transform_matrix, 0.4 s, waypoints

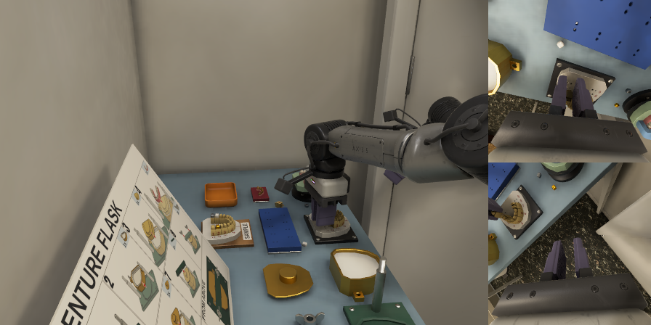R 335 -184 92, 57 0 -82, -20 -97 -14, 16. L 487 -28 49, 0 0 -100, 46 -89 0, 13. Base. Camera 474 751 501, 21 -90 -39, -97 -22 -1
right matrix: 0.795 -0.203 0.571 0.335 -0.247 -0.969 0.000 -0.184 0.553 -0.141 -0.821 0.092; gripper: 0.016
left matrix: 0.887 0.461 0.000 0.487 0.461 -0.887 0.000 -0.028 0.000 -0.001 -1.000 0.049; gripper: 0.013
base: 0.000 0.000 0.000

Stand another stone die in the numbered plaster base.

right matrix: 0.796 -0.203 0.570 0.335 -0.247 -0.969 0.000 -0.184 0.553 -0.141 -0.821 0.092
left matrix: 0.888 0.460 0.000 0.489 0.460 -0.888 0.001 -0.028 0.000 -0.001 -1.000 0.044; gripper: 0.008
